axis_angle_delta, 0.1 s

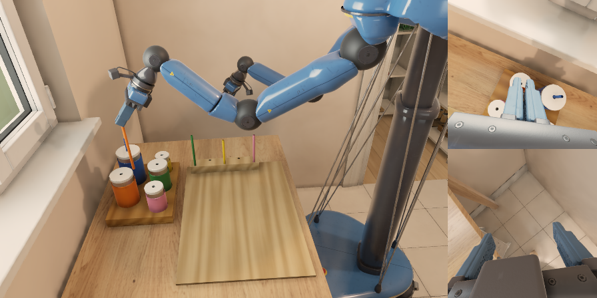R 660 -215 884, 49 0 -87, -12 -99 -6, 94. L 740 444 1112, 49 37 -79, 60 -80 0, 7. Base. Camera 95 1162 1587, 33 -77 -55, -93 -36 -5

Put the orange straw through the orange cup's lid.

right position: 0.0 0.0 0.0
left position: 3.0 1.2 0.0; rotation: 0.39 -0.92 -0.07 0.5; gripper: 0.0
base: 0.0 0.0 0.0
